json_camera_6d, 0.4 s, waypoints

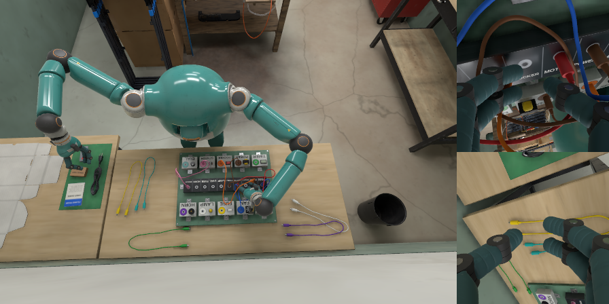R -637 53 949, 2 66 75, 28 -72 63, 19, tips 0 -19 146, 12 18 147, -12 18 147. L 89 168 1072, -21 -21 96, -96 -15 -24, 20, tips 0 19 145, 12 -17 147, -12 -18 146. Base. Camera 1951, -1 -38 -93
{"right": {"position": [-0.637, 0.053, 0.949], "rotation": [-0.959, -0.201, 0.202, 0.284, -0.721, 0.632], "gripper": 0.019, "thumb": [0.000, -0.019, 0.146], "index": [0.012, 0.018, 0.147], "middle": [-0.012, 0.018, 0.147]}, "left": {"position": [0.089, 0.168, 1.072], "rotation": [-0.191, 0.967, 0.167, -0.959, -0.148, -0.244], "gripper": 0.020, "thumb": [0.000, 0.019, 0.145], "index": [0.012, -0.017, 0.147], "middle": [-0.012, -0.018, 0.146]}, "base": [0.000, 0.000, 0.000]}

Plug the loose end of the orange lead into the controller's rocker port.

{"right": {"position": [-0.637, 0.053, 0.949], "rotation": [-0.959, -0.201, 0.202, 0.284, -0.721, 0.632], "gripper": 0.019, "thumb": [0.000, -0.019, 0.146], "index": [0.012, 0.018, 0.147], "middle": [-0.012, 0.017, 0.147]}, "left": {"position": [0.097, 0.143, 0.956], "rotation": [-0.191, 0.967, 0.167, -0.958, -0.148, -0.244], "gripper": 0.020, "thumb": [0.000, 0.018, 0.145], "index": [0.012, -0.017, 0.147], "middle": [-0.012, -0.018, 0.147]}, "base": [0.000, 0.000, 0.000]}
